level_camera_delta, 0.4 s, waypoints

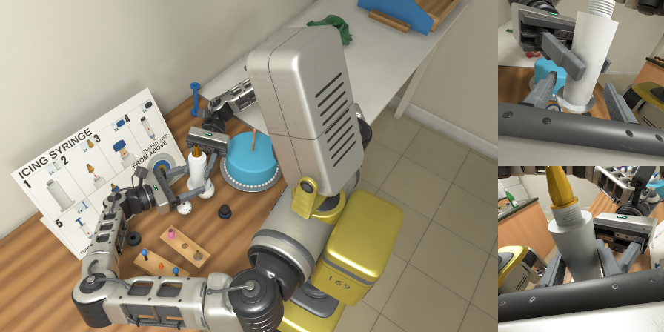R -85 857 630, -25 19 -95, -97 0 26, 45. L -95 887 629, 86 5 50, 50 0 -86, 72. Base. Camera 1915, 5 79 61, 100 -6 0

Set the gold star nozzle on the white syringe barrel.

R500500500500500500490 L520501512500500500500 B500500500
